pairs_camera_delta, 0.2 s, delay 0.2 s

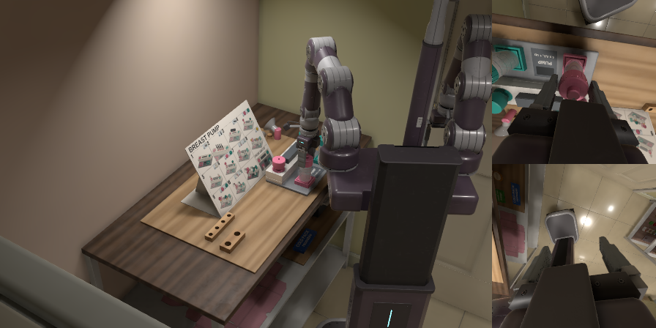R 696 -79 2015, 0 81 58, 100 3 -4, 94. L 236 -16 2195, 0 81 58, -57 48 -67, 61. Base. Camera 2250, 0 -81 -58

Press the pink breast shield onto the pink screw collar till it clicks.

R: position x=+0 y=+0 z=+0 rotation rx=+0.0 ry=+0.0 rz=+0.0 | L: position x=+0 y=-14 z=-10 rotation rx=+0.0 ry=+0.0 rz=-0.1 | base forward=+0 left=+0 turn_left=+0.0
